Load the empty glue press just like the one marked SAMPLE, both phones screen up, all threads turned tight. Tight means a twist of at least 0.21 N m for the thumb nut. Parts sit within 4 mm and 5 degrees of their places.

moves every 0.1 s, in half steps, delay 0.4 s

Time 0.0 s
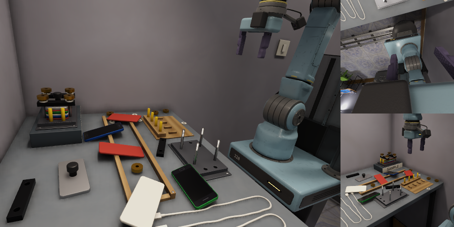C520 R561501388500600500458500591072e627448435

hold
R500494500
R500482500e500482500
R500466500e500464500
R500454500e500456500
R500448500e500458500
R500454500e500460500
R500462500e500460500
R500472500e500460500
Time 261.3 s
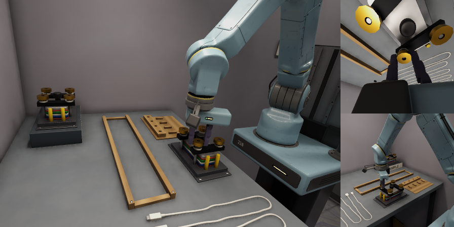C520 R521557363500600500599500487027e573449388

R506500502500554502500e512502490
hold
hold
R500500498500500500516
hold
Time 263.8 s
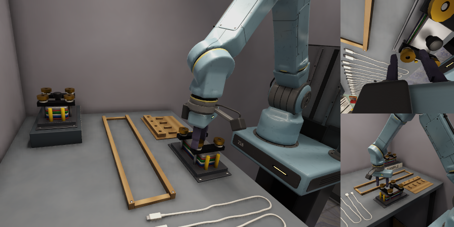C520 R523557358500600500538501592043e568449394

R518500510500388500500
R514500514500386500500
R510500516500388500500
R508500520500388500500
R502500520500388500500
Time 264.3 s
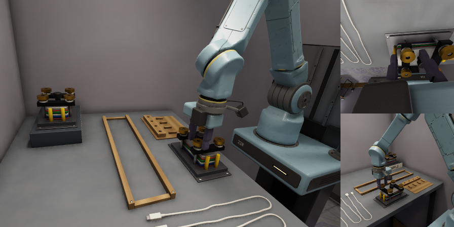C520 R528557359500600500436500577043e564448402

R498500520500390498500
R494500518498392498500
R490500516498394500500
R488500514500392500500
R486502510500394500500
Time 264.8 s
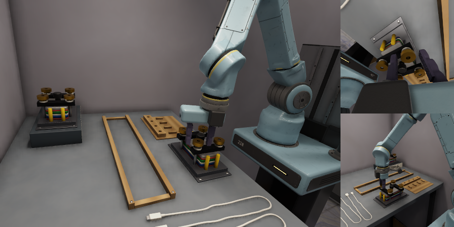C520 R530557364500600500402500480043e560448412

R482502508500398500500
R482500506500398500500e468524534
R482500500500396498500e460532540
R484502496500408498500e450544546
R492500490500438500500e458540534
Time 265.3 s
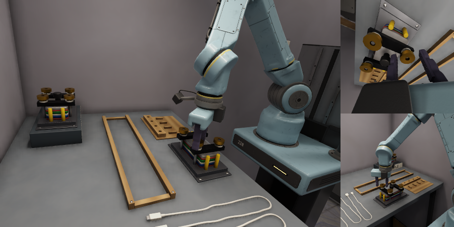C520 R527557368500600500466500406043e553451422

R498500488500468500475
R502500492
R502502498500498500500
hold
R502500498
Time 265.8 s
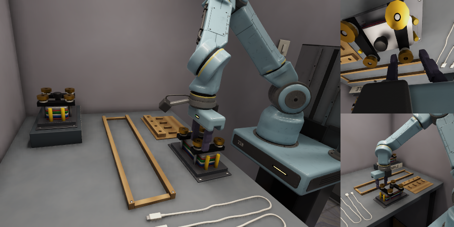C520 R523557367500600501542501409043e543460431

hold
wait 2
R508500500500546500500e530470470
R512500500500590500500e550454452
R514500498500604500500e542464460
R514500496500606500500
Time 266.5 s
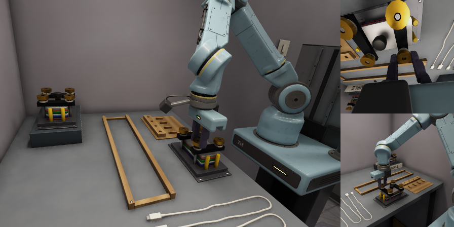C520 R523557366500600501544501410027e542461431

R512500494500606500500
R512500492500606500500
R510500490500608500500
R508500488500610500500
R506500488500610500500
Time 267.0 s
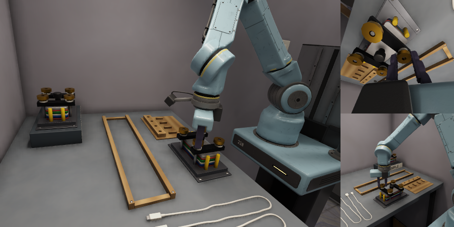C520 R526557366500600500474500404027e551453423

R504500486500610500500
R502500486502612500500
R500500488502610500500
R496500488500612500500
R494500490500610500500
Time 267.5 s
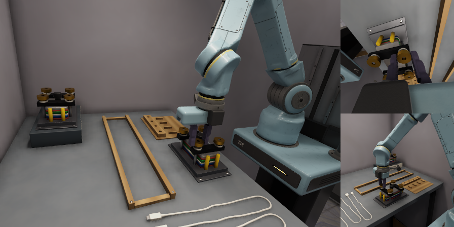C520 R528557364500600500404500472027e558449414

R492500492500612500500
R492500494500610500500
R490500496500612500500e512502474
R490500498500612500500e512502476
R490500500500612500500e514502474
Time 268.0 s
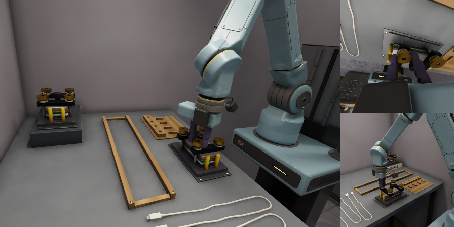C520 R527557360500600500428500570027e563448404

R490500502500612500500
R492500506500612500500
R492500508500612500500
R494500508500612500500
R496500510500612500500
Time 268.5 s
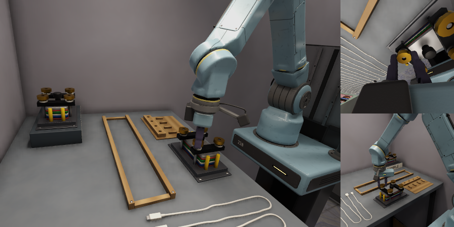C520 R523557360500600500534501594027e568448396

R500500510500610500500
R502500510500612500500
R504500510500610500500
R506500510500610500500e520502476
R508500508500610500500e522502476
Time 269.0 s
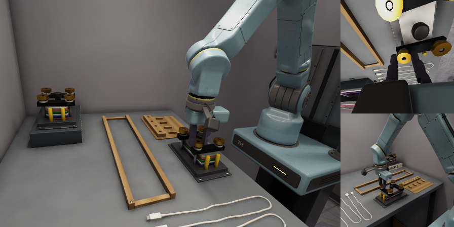C520 R521558362500600500596500527027e572449390

R510500506500610500500e526506470
R508500504500576500500e520504478
R504500500500532500500
hold
hold
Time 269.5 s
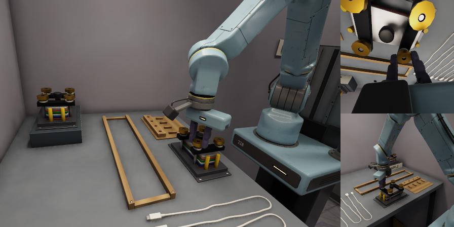C520 R522558365500600500571500430027e578449383

R500500498500500500516
hold
hold
hold
R498500500500494500500
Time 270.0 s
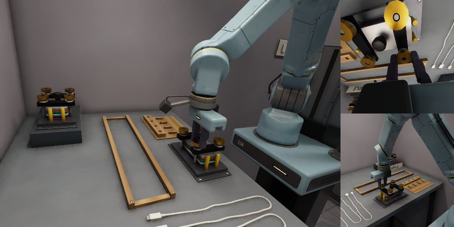C520 R523558366500600500543500410027e580450380

R494500506500478500500
R488498506500454500500
R484498500500422500500
R486500488500398500500
R490500484500390500500
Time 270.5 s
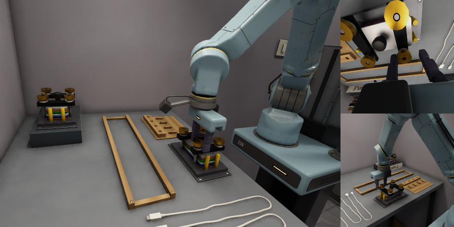C520 R523558366500600500544500410043e580450380

R492500482500386498500
R496500480500388498500
R502502480500388500500
R508500480500386500500
R510500482500386500500
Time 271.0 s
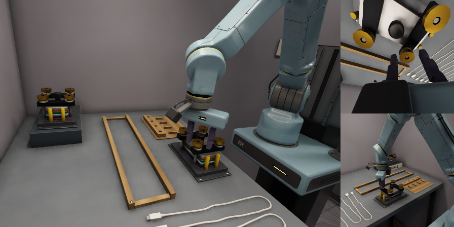C520 R520558364499600500594501466043e574449386

R512500486500388500500
R516500488500388498500e482498530
R520500492500386498500
R520500496500386500500
R520500500500388500500
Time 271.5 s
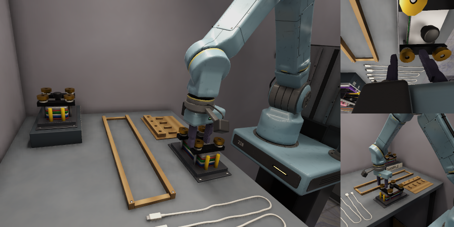C520 R521558359499600500574500567043e569449392

R520500504500388500500
R518500510500386500500
R516500514500388500500
R512500516500388498500
R510500518500390498500
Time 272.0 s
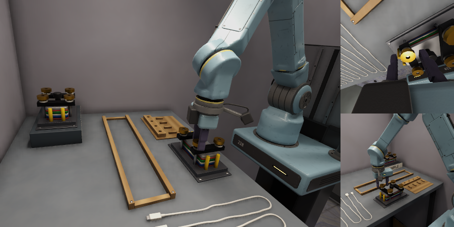C520 R526558358500600500477500597043e565448399

R506500518500386500500
R500500520498386500500
R496502520498390500500
R492500518500392500500e472512542
R490500514500392500500
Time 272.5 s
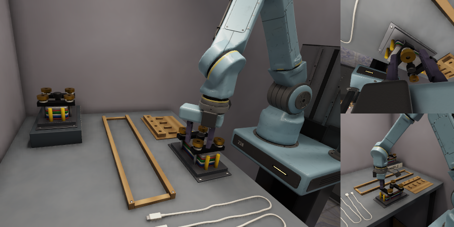C520 R530558361501600500403500525043e561448409

R486500514500394500500
R484500510500398500500
R482500506500396498500
R482502502500396498500
R482502500500396500500e450542548
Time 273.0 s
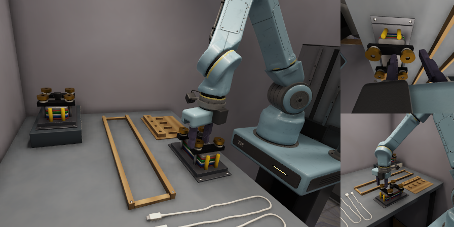C520 R528557366500600500431500428043e555450419

R488500494500420500500e448546548
R494500490498454500475
R502500488500478500500
R502500494
hold
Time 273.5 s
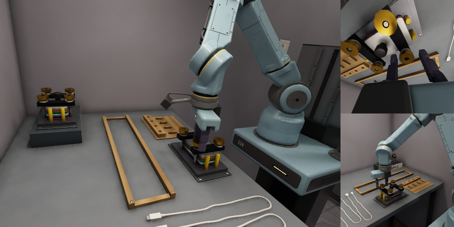C520 R524558368500600501523501403043e545457429

hold
hold
R506502498500546500500e530472470
R510500500500590500500e550454450
R512500498500606500500
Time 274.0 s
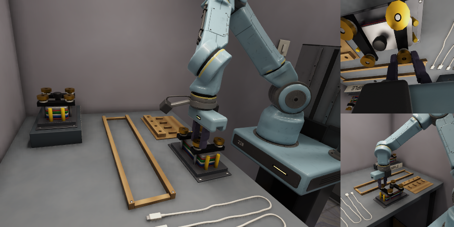C520 R523557366500600501544501410027e541461431

R512500496500606500500
R512500494500606500500
R510500492500606500500
R510500490500606500500
R508500490500610500500
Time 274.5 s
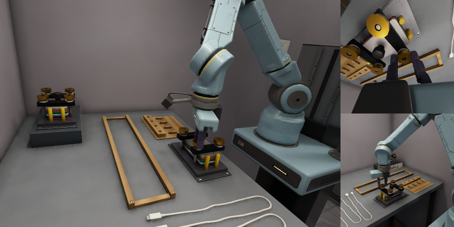C520 R525557366500600500484500401027e550453423

R506500488502612500500
R504500488502612500500
R502500488500608500500
R500500488500610500500
R496500490502610500500
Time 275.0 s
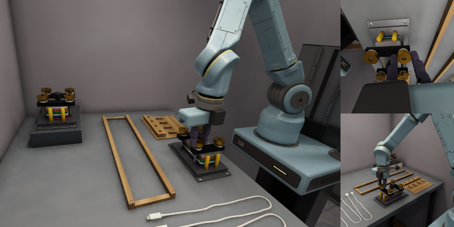C520 R528558364500600500412500453027e556450416

R494500490502610500500
R494500492500610500500
R492500494500610500500e512500476
R492500496500608500500
R490500498500612500500
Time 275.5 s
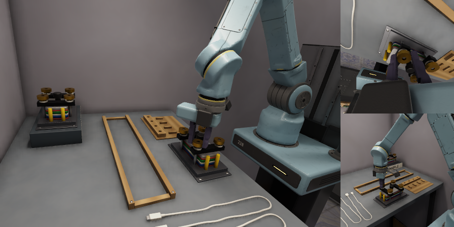C520 R527558361500600500416500554027e562448406

R490500502500612500500
R492500504500610500500
R492500506500610498500
R494500506500610500500
R496500508500610500500
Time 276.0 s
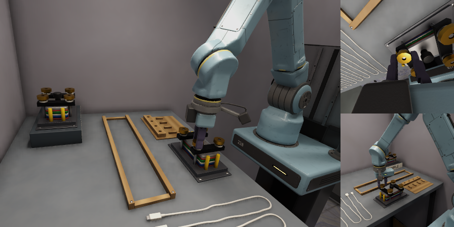C520 R524558359499600500504500600027e566448399

R498500510500612500500
R500500510500610500500
R502500510500610500500
R504500510500610500500e518502480
R506500510500612500500
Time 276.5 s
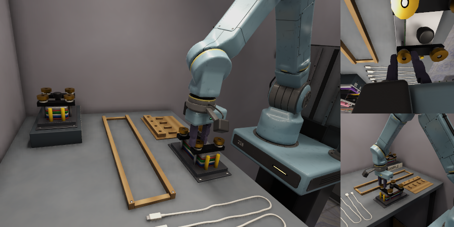C520 R522558361499600500589500546027e571448391

R508500508500610500500
R510500506500608502500
R506500504500576502500
R502500500500532500500
hold
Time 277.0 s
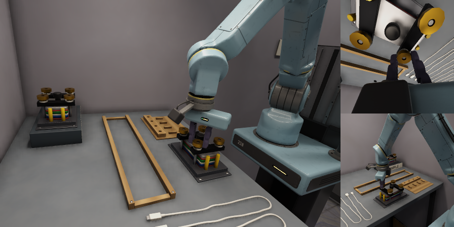C520 R522558365500600500584500446027e576449385

hold
R498500498500498500516
hold
hold
R500500500500500500500
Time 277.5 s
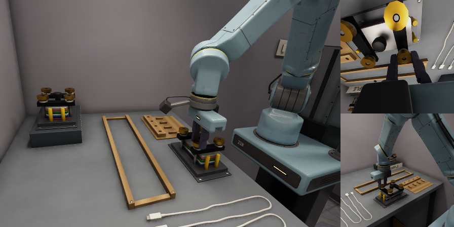C520 R524558366500600500543500410027e580450380

R500500502500494500500
R494500506500478500500
R490500508500456500500
R486500498500424500500
R486500488500398500500
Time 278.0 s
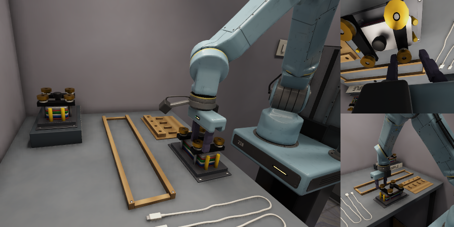C520 R523558366500600500543500410043e580450380

R488500482500388500500
R494500482500386498500
R498500480500388498500
R502500480500388500500
R506500480500388500500
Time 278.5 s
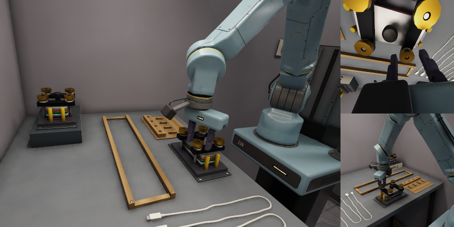C520 R521558365500600500584500446043e576450384

R510500482500388500500
R512500486500388498500e480498530
R516500488500388498500
R518500492500388500500
R520502496500386500500
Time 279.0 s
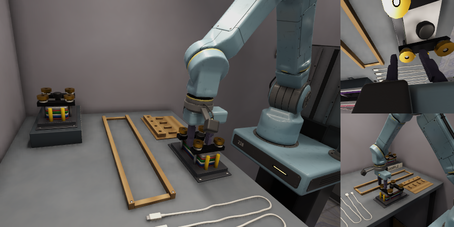C520 R521558360499600500587500549043e570449391

R520500502500388500500
R520500506500390500500
R520500508500388498500
R516500512500386498500
R510500516500388500500
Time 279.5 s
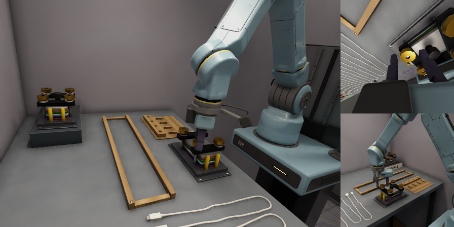C520 R525558358500600500497500600043e566449398

R510500518500388500500
R506500520500386500500
R500500520498386500500
R496500520498388498500e472510546
R492500518500394498500e470512542
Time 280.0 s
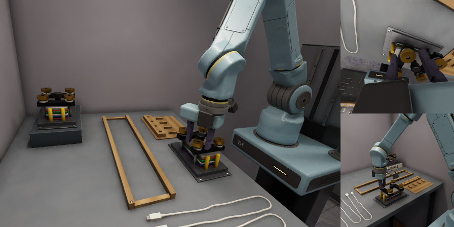C520 R529558360500600500411500545043e562448406

R490502516500394500500e474514538
R488502512500392500500
R484500510500396500500
R482500506498396500500
R482500502500398500500
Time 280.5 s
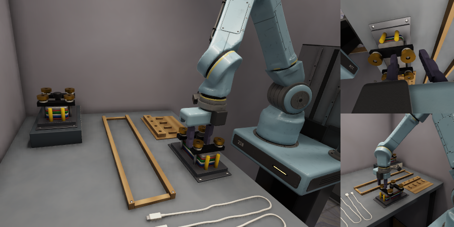C520 R529558366501600500417501444043e556450417

R482502500500398498500e448542546
R488500494500418498500e446548548
R492500490498452500475e468532522
R502500486500478500500e490512500
Re498502496
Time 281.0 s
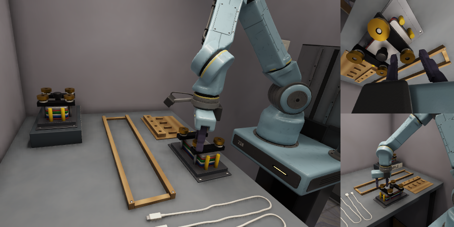C520 R525558368500600500503500400043e549454426

R500500498500498500500
hold
hold
hold
hold
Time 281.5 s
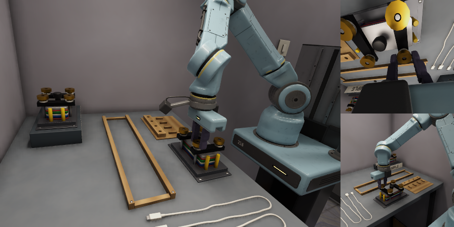C520 R523558366500600501544500410027e541461432

R506500498500546500500e532468466
R512500500500592500500e552452450
R514500498500606502500
R512500496500606500500
R512500494500606500500
R512500492502606500500
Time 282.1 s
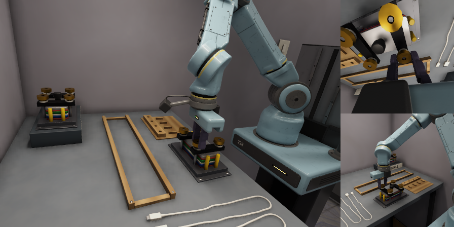C520 R524558366500600500523500403027e544459429

R510500490502608500500
R508500490502610500500
R506500488502610500500
R504500488502612500500
R502500488500612500500
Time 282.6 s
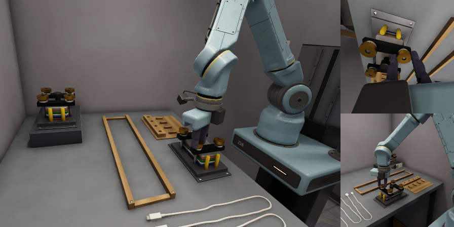C520 R527558365500600500430500429027e553451420

R498500488500612500500
R496500488502616500500
R494500490502618500500
R492500492500616500500e512500472
R492500494500614500500
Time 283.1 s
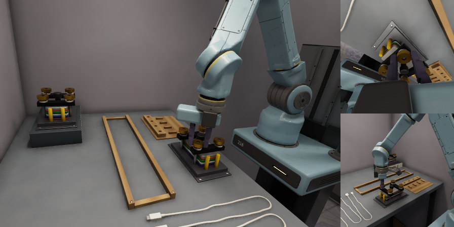C520 R528558362500600499403500525027e560448410

R490500498500616500500
R490500500500618500500
R490500502500618500500
R492500504500616500500
R492500508500616500500
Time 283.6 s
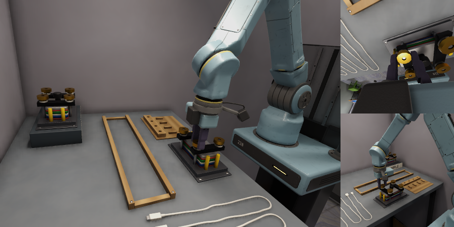C520 R525558359500600500479500598027e564448401

R494500510500616500500
R496500510500616500500
R500500512500618500500
R502500512500612500500e516502480
R502500510500592500500
